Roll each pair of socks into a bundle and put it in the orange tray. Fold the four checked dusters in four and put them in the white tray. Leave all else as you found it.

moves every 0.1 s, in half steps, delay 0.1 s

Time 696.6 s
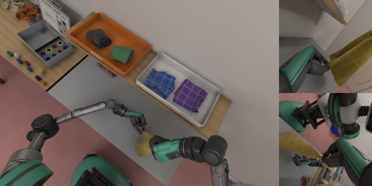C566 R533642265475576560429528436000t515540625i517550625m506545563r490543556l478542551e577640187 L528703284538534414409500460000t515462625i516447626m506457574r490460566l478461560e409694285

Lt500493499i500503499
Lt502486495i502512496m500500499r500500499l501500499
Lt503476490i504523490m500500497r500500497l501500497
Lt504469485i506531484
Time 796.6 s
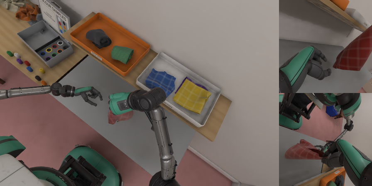C566 R500645302497584554410521461000t514539625i517552626m506545563r490543556l478542551e541645224 L465708326570547446435509425016t515475624i515431625m506456574r490460566l478461560e343662301

R501500497509478499500 L507498495
R501500497504488499500
hold
hold
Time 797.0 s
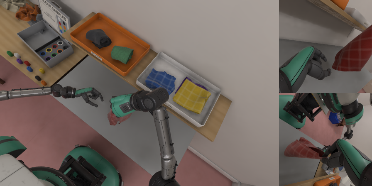C566 R500645301488580558418524449000t514539625i517552626m506545563r490543556l478542551e541646224 L466708325570547446436509424016t515475624i515431625m506456574r490460566l478461560e343663301

hold
hold
hold
hold
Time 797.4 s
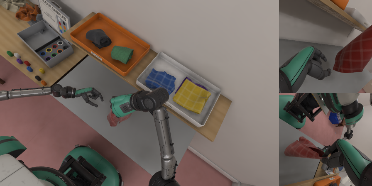C566 R500645301488580558418524449000t514539625i517552626m506545563r490543556l478542551e541646224 L466708325570547446436509424016t515475624i515431625m506456574r490460566l478461560e343663301

R501498502498506504500
R499498503496516508500
R501498502495524511500
R501498502495528511500
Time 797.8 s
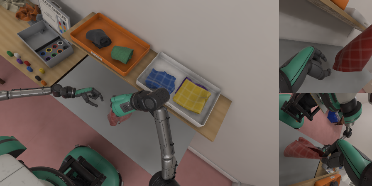C566 R500645302489581557414521453000t514539625i517552626m506545563r490543556l478542551e541646224 L466708325570547446436509424016t515475624i515431625m506456574r490460566l478461560e343663301

R501498502494530512500
R499498503495530513500
R501498504495530513500
R502498503495530513500e512502479
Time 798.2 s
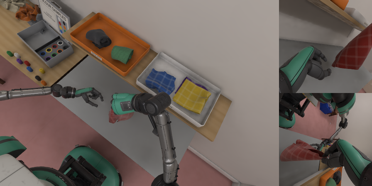C566 R500645302494583556405512472000t514539625i517552626m506545563r490543556l478542551e543648221 L466708325570547446436509424016t515475624i515431625m506456574r490460566l479461560e343663301

R502498503497530514500
R501498502500530514500
R501498502499530516500
R501498502499530516500
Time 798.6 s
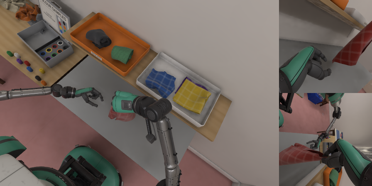C566 R501645303498584554400502492000t514539625i517552626m506545563r490543556l478542551e546650217 L466708325570547446436509424016t515475624i515431625m506456574r490460566l478461560e343663301

R502498503500530514500
R501498504500530514500
R501498502502530513500
R501500502502530513500
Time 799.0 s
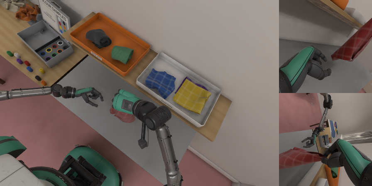C566 R501645304501584554402490518000t514539625i517553626m506545563r490543556l478542551e548652212 L466708325570547446436509424016t515475624i515431625m506456574r490460566l478461560e343663301

R501498502503530515500
R501498502505530514500
R501498502504526512500e508496477
R501500502501518509500
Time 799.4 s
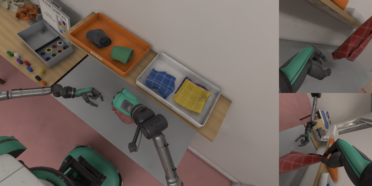C566 R502644304505583555410479539000t514539625i517553626m506545563r490543556l478542551e550653207 L466708325570547446436509424016t515475624i515431625m506456574r490460566l478461560e343663301

R501498502502510503500
R500500500
hold
hold
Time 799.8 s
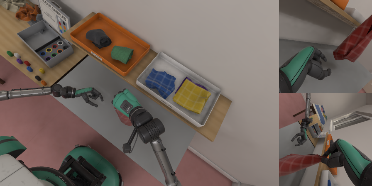C566 R502644305507583555415476547000t514539625i517553626m506545563r490543556l478542551e551653205 L466708325570547446436509424016t515475624i515431625m506456574r490460566l479461560e343663301

hold
hold
hold
hold
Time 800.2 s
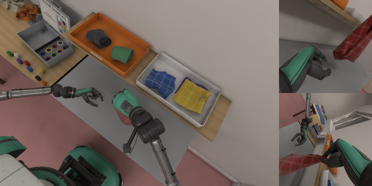C566 R502644305507583556415476547000t514539625i517553626m506545563r490543556l478542551e551653205 L466708325570547446436509424016t515475624i515431625m506456574r490460566l478461560e343663301

hold
hold
hold
hold
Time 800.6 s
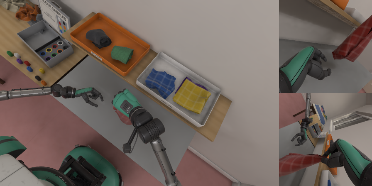C566 R502644305507583556415476547000t514539625i517553626m506545563r490543556l478542551e551653205 L466708325570547446436509424016t515475624i515431625m506456574r490460566l479461560e343663301

hold
hold
L508498497494502495500
L518498495487504492500
